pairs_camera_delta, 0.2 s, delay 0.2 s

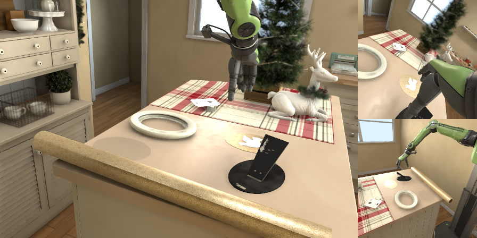R 158 -77 821, -5 92 39, 41 -33 85, 92, tips 15 -12 123, 19 106 124, 4 84 123, -13 91 122. Camera 443, 5 -92 -39

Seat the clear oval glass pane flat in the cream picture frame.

position x=+0 y=+0 z=+0 grip=-20 index index_x=-3 index_y=+0 index_z=+0 middle middle_x=+2 middle_y=-41 middle_z=-44 ring ring_x=+2 ring_y=-50 ring_z=-52
